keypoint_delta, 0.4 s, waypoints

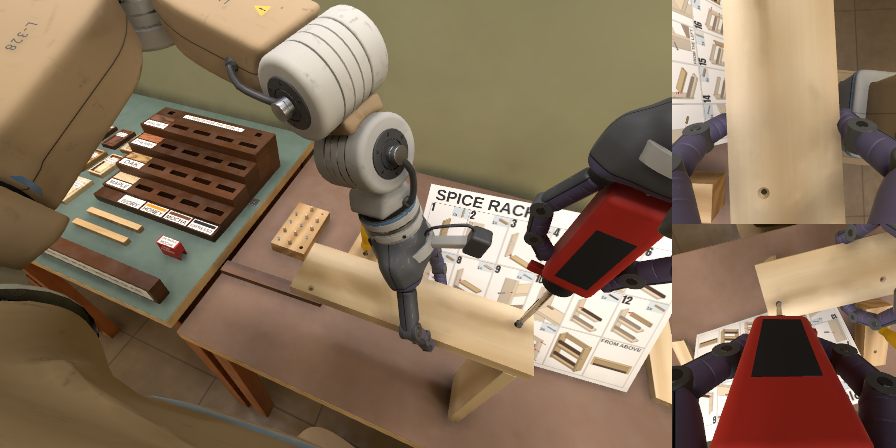R 218 242 171, -4 100 2, -79 -4 61, 34, tips 0 -28 145, 0 23 145. L 123 378 194, 42 89 -18, -39 0 -92, 72, tips 0 44 145, 0 -45 146. Base. Camera 643, 0 74 67, 100 0 0

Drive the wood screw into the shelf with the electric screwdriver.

R502513500478499509502498491t500541480i500450465 L504500497504500513495500486t500456487i500563471 B500500500
